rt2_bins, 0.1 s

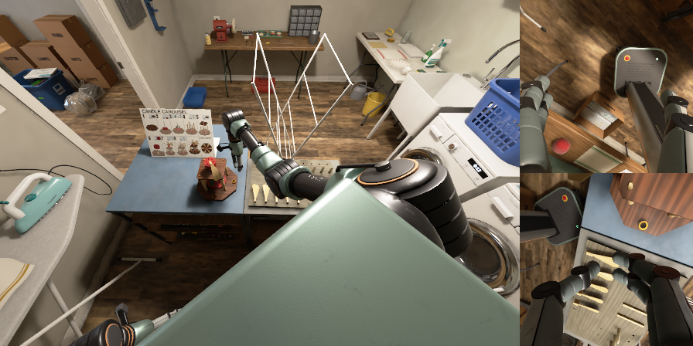R 561 -266 1029, -19 14 -97, 93 -31 -22, 14, tips 0 -16 146, 12 15 147, -12 15 147. L 225 256 1011, 0 4 -100, -3 -100 -4, 126, tips 0 75 145, 12 -74 147, -12 -74 147. Base. Camera 110 -44 1684, 45 -35 -82, -61 -79 0

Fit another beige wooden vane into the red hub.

0 114 117 120 137 127 151 226 128 128 128 128 128 128 128 128 128 128 128 128 128 128 128 0 128 128 128 128 128 128 128 128 128 128 128 128
